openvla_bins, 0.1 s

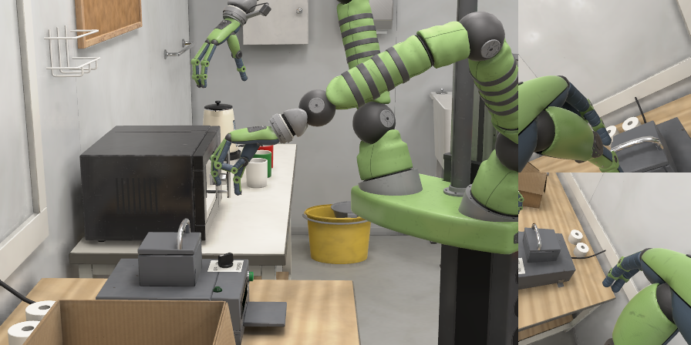R -90 -237 2199, 2 97 24, -75 17 -64, 118, tips 15 -28 141, 23 110 144, 6 110 144. L -66 24 1852, -39 90 21, 91 36 19, 19, tips 16 -14 147, 15 -62 143, 6 -35 80. Camera 780, -2 -97 -24

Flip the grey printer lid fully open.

128 128 128 128 128 128 255 128 128 128 128 128 128 128 128 128 119 134 128 127 133 132 35 128 128 128 129 130 128 128 128 128
